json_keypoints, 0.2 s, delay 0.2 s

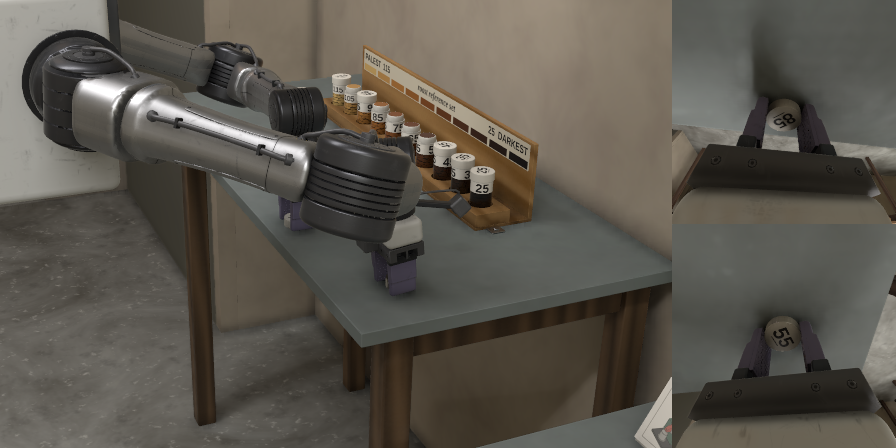R 438 -273 835, 10 0 -99, 1 -100 0, 38. L 384 -23 834, 0 0 -100, 1 -100 0, 39. Base. Camera -158 -1482 1518, 35 84 -41, 92 -38 1
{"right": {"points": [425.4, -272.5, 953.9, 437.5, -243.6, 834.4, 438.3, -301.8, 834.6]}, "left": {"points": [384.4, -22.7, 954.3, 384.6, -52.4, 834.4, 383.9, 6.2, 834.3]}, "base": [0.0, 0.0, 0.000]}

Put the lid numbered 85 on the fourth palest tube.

{"right": {"points": [430.0, -265.6, 971.7, 442.2, -240.8, 852.3, 442.8, -290.7, 852.5]}, "left": {"points": [390.6, -16.9, 971.8, 390.7, -41.4, 851.9, 390.1, 6.9, 851.7]}}
